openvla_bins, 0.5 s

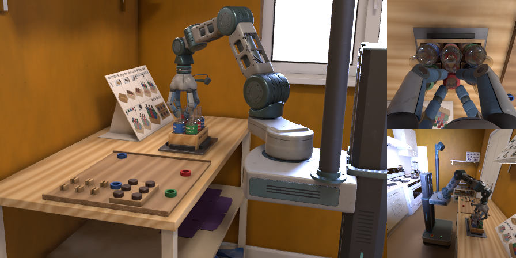R -40 -63 1866, -2 97 24, -88 10 -47, 30, tips 0 -24 157, 25 0 157, 0 25 158, -24 0 157. Base. Camera 1331, 1 -97 -25

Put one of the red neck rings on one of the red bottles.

128 128 128 128 128 128 68 128 118 130 140 128 130 128 140 131 117 128 131 128 128 128
